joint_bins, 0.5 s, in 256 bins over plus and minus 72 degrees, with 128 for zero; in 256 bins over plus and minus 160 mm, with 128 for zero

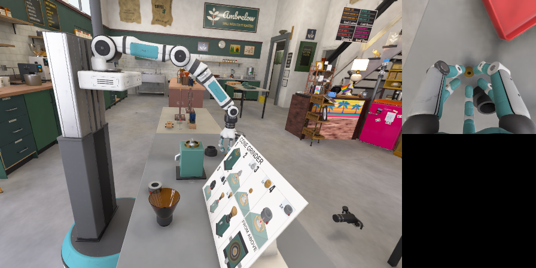R joints -4 85 52 0 43 -166, 719 51 45, 0 0 -100, -99 17 0, 37, tips 0 -26 146, 25 -8 146, 15 21 147, -16 22 146, -25 -8 146. Torso joints 871. Base. Camera 497 -1013 521, 5 94 -33, 100 -3 6

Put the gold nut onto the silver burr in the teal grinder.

128 136 119 128 129 128 45 128 132 128 125 129 128 125 124 128 130 125 128 132 129 128 128 128 128 128
